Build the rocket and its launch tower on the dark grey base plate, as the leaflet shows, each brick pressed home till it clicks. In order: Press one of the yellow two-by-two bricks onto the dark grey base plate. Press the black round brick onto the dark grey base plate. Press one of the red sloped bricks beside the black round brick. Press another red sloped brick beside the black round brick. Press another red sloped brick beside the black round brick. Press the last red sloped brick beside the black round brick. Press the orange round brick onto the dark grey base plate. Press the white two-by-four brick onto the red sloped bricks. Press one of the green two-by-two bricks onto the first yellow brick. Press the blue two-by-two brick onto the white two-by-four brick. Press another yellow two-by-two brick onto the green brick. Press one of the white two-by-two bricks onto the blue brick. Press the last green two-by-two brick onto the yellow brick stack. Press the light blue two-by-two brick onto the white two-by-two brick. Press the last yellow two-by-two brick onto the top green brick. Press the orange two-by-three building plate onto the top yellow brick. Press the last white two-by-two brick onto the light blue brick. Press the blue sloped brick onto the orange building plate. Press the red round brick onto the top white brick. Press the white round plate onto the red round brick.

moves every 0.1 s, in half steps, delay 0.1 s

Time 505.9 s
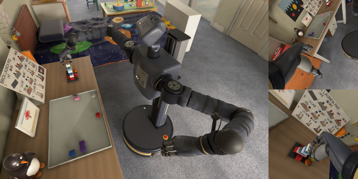C548 R368685491501600500407500463014t516527624i517566625m507545563r490543556l478542551e456642546 L549652305500600500596500472096t515512623i521394624m504394625r487393622l472396602e626641337

R501502498502498501500
hold
hold
R497510501500502500500
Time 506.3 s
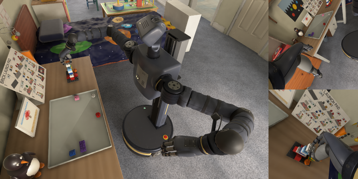C548 R368686491500600500408500462014t516527624i517566625m507545563r490543556l478542551e456642546 L549652305500600500596500472096t515512623i521394624m504394625r487393622l472396602e626641337

R496520501502504501500
R496524501
R498522499
R500516500
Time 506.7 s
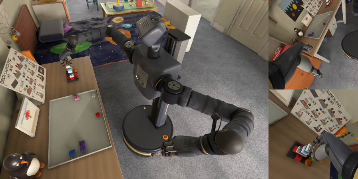C548 R367690491500600501407501464014t516527624i517566625m507545563r490543556l478542551e455643546 L549652305500600500596500472096t515512623i521394624m504394625r487393622l472396602e626641337

R500510500t506535485
R500510500
R500514500
R500520500
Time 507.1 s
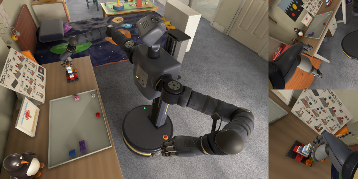C548 R367692491500600501407500464014t517527624i517566625m507545563r490543556l478542551e455643546 L549652305500600500596500472096t515512623i521394624m504394625r487393622l472396602e626641337

R500524500
hold
R500518500
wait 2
R500512500t502518495i501482495
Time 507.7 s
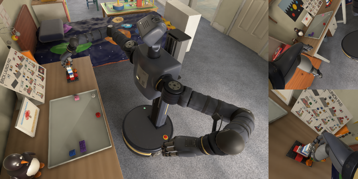C548 R367693491499600501407499464014t517527624i517566625m507545563r490543556l478542551e455643546 L550652305499600500596501472096t515512623i521394624m504394625r487393622l472396602e626641337

R500506500t500499500i500499500
R500504500t500498500i500501500
R499502502t501498500i501503500
Rt501498500i501503500
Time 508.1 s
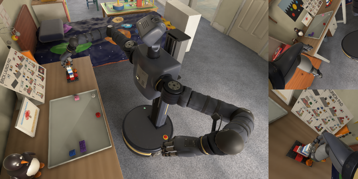C548 R367693491500600501407500463018t516524624i516568625m507545563r490543556l478542551e455643546 L549652305500600500596500472096t515512623i521394624m504394625r487393622l472396602e626641337

Rt500492500i500508500m500499503r500499502l500499501
R500498500t499490500i499509500m500500506r500497503l501497503
R501492498t498493500i498506500m500500506r500499505l500499504
R504476487m500500506r500499503l500499503
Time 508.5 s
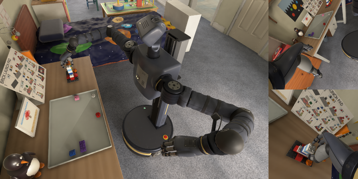C548 R367693491500600501407501464029t516516624i516577625m507544567r490541558l478540553e455643546 L549652305500600500596500472096t515512623i521394624m504394625r487393622l472396602e626641337

R511462474500498500500m500499505r500500502l500501504
R515466463501486498500m500499504r500501504l501499504
R517478455501472498500r500500504l501499504
R520488452500464500500t500501500r500500503
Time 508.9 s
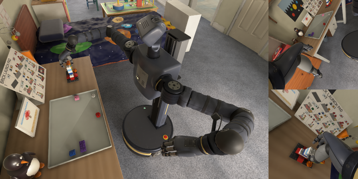C548 R370686485500600502410501457031t515515624i515578625m507543573r490541563l478540558e454643545 L549652305500600500596500472096t515512623i521394624m504394625r487393622l472396602e626641337

R520492452500462500500
R518494453498462499500r500499501
R517496455498462499500m500500501
R517498457500462500500r500499501e483498488 Le499500502
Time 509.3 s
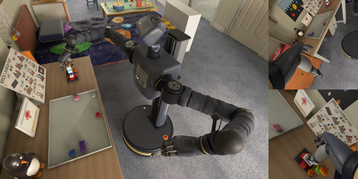C548 R374684474500600501425501433030t515515624i515578625m507543574r490541565l479539559e451644543 L549652305500600500596500472096t515512623i521394624m504394625r487393622l472396602e626641337

R516498459500462500500r500500501e481498487
R516498459498462499500e479502487
R518500460500462500500e478506484
R516498459500462500500e477504482
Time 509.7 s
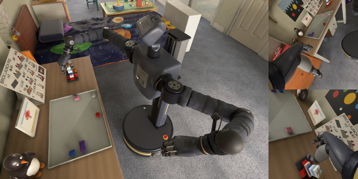C548 R378684465500600501448501415030t515515624i515578625m507543574r490540566l479539559e448644540 L549652305500600500596500472096t515512623i521394624m504394625r487393622l472396602e626641337

R515498461500462500500
R515498461500462500500
R515500463498462499500
R515498463499462497500
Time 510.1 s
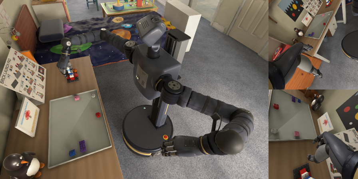C548 R381684457499600501474501403030t515515624i515578625m507543574r490540566l479539559e442645535 L549652305500600500596500472096t515512623i521394624m504394625r487393622l472396602e626642337

R515498463501464498500
R515498463500464500500
R516500463500462500500
R516500463500462500500
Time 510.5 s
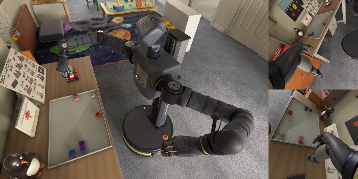C548 R384683449499600500502500400030t515515624i515578625m507543574r490540566l479539559e436646529 L549652305500600500596500472096t515512623i521394624m504394625r487393622l472396602e626642337

R515498463500462500500
R515498463500462500500
R515498463500462500500
R515498463501462498500
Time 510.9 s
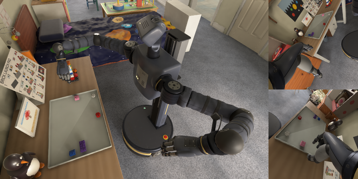C548 R388683441499600500531500405030t515515624i515578625m507543574r490540566l479539559e430648521 L549652305500600500596500472096t515512623i521394624m504394625r487393622l472396602e626642337

R515498463501462498500e474494453
R515498461500464500500e475496454 Le504494501
R515498461500464500500e477500450
R515500461500462500500
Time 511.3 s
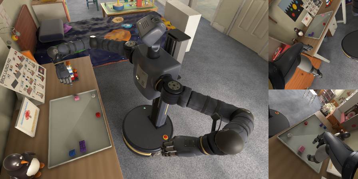C548 R391683432500600500556500417030t515515624i515578625m507543574r490540566l479539559e425648511 L549652305500600500596500472096t515512623i521394624m504394625r487393622l472396602e626642337

R515498463500462500500
R517498461500462500500
R518498460500462500500
R516498459500462500500
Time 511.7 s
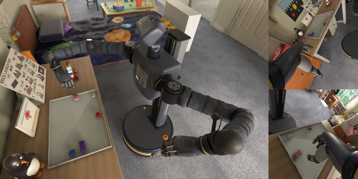C548 R395682424500600500577500437030t515515624i515578625m507543574r490540566l479539559e421648499 L549652305500600500596500472096t515512623i521394624m504394625r487393622l472396602e626641337

R516498459500464500500
R517498457502464501500
R517498455502462501500
R518498453500462500500
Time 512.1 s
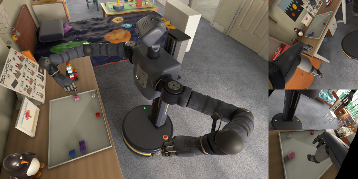C548 R398682415500600500592500461030t515515624i515578625m507543574r490540566l479539559e418648485 L549652305500600500596500472096t515512623i521394624m504394625r487393622l472396602e626641337

R520500454500462500500e498486436
R520500454500464500500e500478437
R520496454500468500500e502474437
R518498460500478500500e505474449 Le499498502
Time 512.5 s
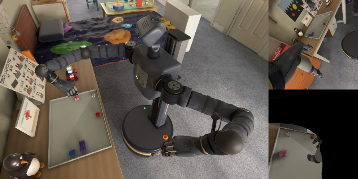C548 R402682405500600500599500488030t515515624i515578625m507543574r490540566l479539559e417645471 L549652305500600500596500472096t515512623i521394624m504394625r487393622l472396602e626641337

R513498466500488500500
R506500481
hold
R500500500
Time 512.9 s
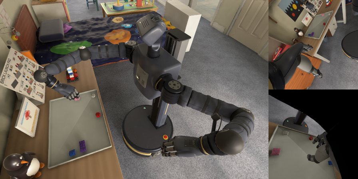C548 R405681399500600500600500496030t515515624i515578625m507543574r490540566l479539559e418642462 L549652305500600500596500472096t515512623i521394624m504394625r487393622l472396602e626641337

hold
B500500501
B503500509
B509500523
R499500497e501490498 Le499500502 B516500538
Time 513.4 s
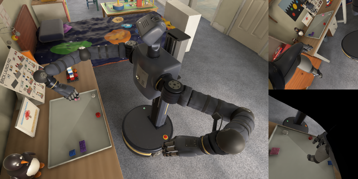C548 R405681396500600500600500497030t515515624i515578625m507543574r490540566l479539559e418642461 L551652305500600500596500474096t515512623i521394624m504394625r487393622l472396602e626641338

L499502497 B522501551
R499500496 L501502498 B526501562
L503500499 B528502569
B529502571
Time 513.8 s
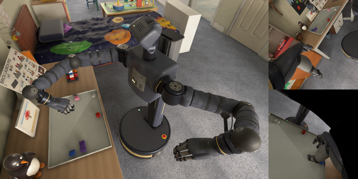C548 R405681369500600500599500513030t515515624i515578625m507543574r490540566l479539559e408641438 L563652303500600500599500490096t515512623i521394624m504394625r487393622l472396602e632641346

R503500499 L502500501 B529502569
B527502563
B523501556
B518501543
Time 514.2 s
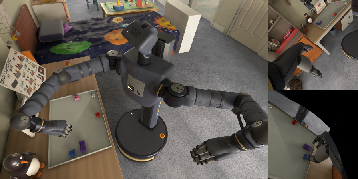C548 R411681335500600500594500533030t515515624i515578625m507543574r490540566l479539559e400641403 L580652303500600500599500510096t515512623i521394624m504394625r487393622l472396602e638641360

R499498504 L499498502 B512501529
B506500514
R496498505 L497498501
hold
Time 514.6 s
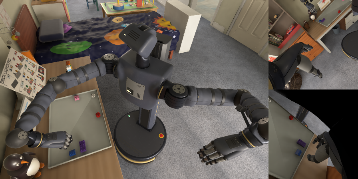C548 R415681324500600500592500540030t515515624i515578625m507543574r490540566l479539559e399641387 L586652304500600500598500517096t515512623i521394624m504394625r487393622l472396602e640641367

R499500502
hold
hold
hold
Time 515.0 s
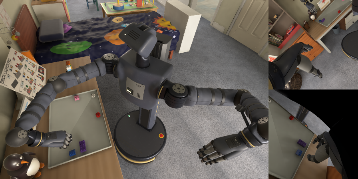C548 R415681324500600500592500540030t515515624i515578625m507543574r490540566l479539559e398641387 L586652304500600500599500517096t515512623i521394624m504394625r487393622l472396602e640641366

hold
R499518504
R496540507
R494566506
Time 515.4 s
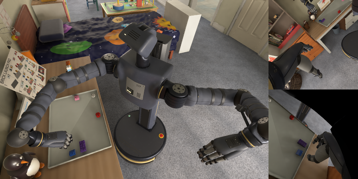C548 R414684325500600500592500540030t515515624i515578625m507543574r490540566l479539559e398642388 L586652304500600500599500517096t515512623i521394624m504394625r487393622l472396602e640641366

R497582503500502500500
R499588504e499538508
R499582504e501532503
R499562502
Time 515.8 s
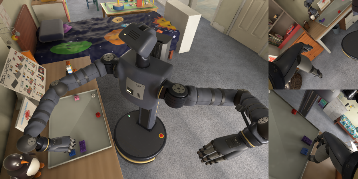C548 R414701326500600500592500539030t515515624i515578625m507543574r490540566l479539559e398650389 L586652304500600500599500517096t515512623i521394624m504394625r487393622l472396602e640641366

R499542502
R500520500
hold
R500500500
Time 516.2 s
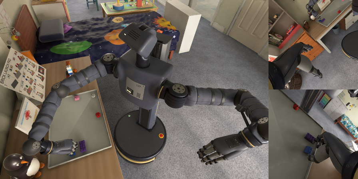C548 R414709326500600500592500539030t515515624i515578625m507543574r490540566l479539559e398654389 L586652304500600500599500517096t515512623i521394624m504394625r487393622l472396602e640641366

hold
R500502500500502500500t500504500i500496500
R504512495t500505500i500495500
R505524491500500500500i500495500
R504528495t500504500i500495500
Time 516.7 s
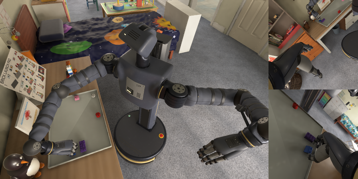C548 R414711325500600500592500538025t515519624i515574625m507543574r490540566l479539559e399655389 L586652304500600500599500517096t515512623i521394624m504394625r487393622l472396602e640641366

R503524499i500495500
R500518500t500503500i500495500
R500510500t500503500i500495500
R500504500t500503500i500495500
